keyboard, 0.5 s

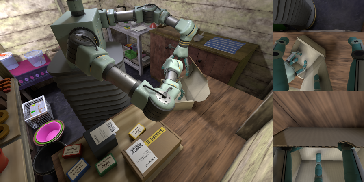R 192 597 548, 14 99 0, 44 -6 90, 49, tips 0 -34 145, 25 14 145, -30 17 147. L 230 482 717, -14 99 -6, 37 11 92, 142, tips 0 91 142, 78 -45 142, -74 -50 142. Base. Camera 1435, -4 68 73, 100 6 0

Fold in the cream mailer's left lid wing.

R> z5 L> d1 f1 middle -3 4 0
